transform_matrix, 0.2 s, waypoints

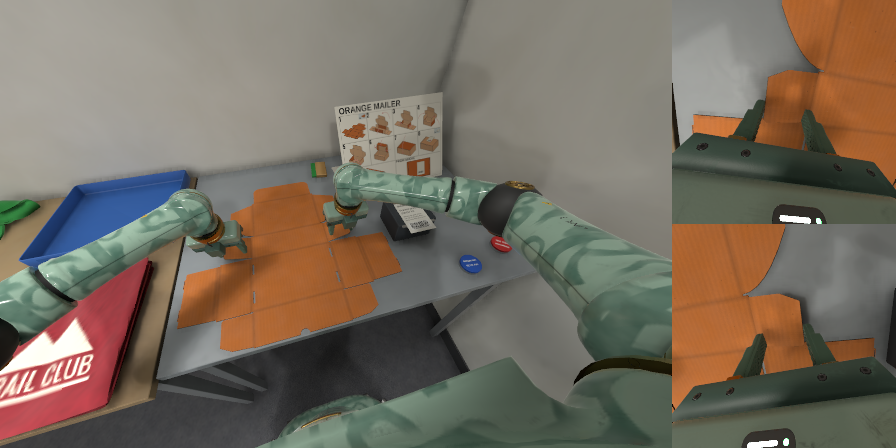R 559 -151 32, 21 4 -98, 5 -100 -3, 53. L 562 161 33, 22 -5 -97, -7 -100 4, 53. Base. Head -16 49. Camera 149 -21 549, 63 -18 -76, -27 -96 0
right matrix: 0.976 0.054 0.212 0.559 0.047 -0.998 0.042 -0.151 0.213 -0.031 -0.976 0.032; gripper: 0.053
left matrix: 0.972 -0.073 0.223 0.562 -0.063 -0.997 -0.051 0.161 0.226 0.036 -0.974 0.033; gripper: 0.053
base: 0.000 0.000 0.000
head: -0.272 0.858

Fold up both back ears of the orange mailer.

right matrix: 0.958 -0.019 0.286 0.559 -0.043 -0.996 0.080 -0.136 0.283 -0.089 -0.955 0.047; gripper: 0.050
left matrix: 0.955 -0.003 0.296 0.561 0.025 -0.995 -0.092 0.145 0.294 0.095 -0.951 0.048; gripper: 0.050
